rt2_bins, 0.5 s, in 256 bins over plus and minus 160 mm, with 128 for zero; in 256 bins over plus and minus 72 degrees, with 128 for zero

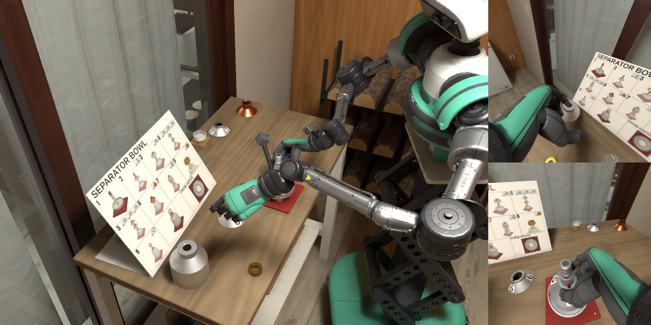R 461 -28 912, 48 37 -80, 61 -79 0, 23, tips 14 20 124, 15 72 125, 6 44 66, -10 42 59, -22 41 53. L 600 264 1035, 42 -47 -77, -75 -67 0, 34, tips 15 -13 124, 15 -80 125, 6 -43 74, -10 -40 66, -22 -39 59. Base. Camera 493 1097 1846, 5 -78 -63, -100 -6 -2

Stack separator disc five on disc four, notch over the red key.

0 128 128 128 128 128 128 192 128 123 129 127 133 129 128 128 128 128 128 127 128 128 128 128 99 109 128 128 118 157 128 129 128 128 127 128 128 128 128 128 128 128 128 128 128 128 128 128
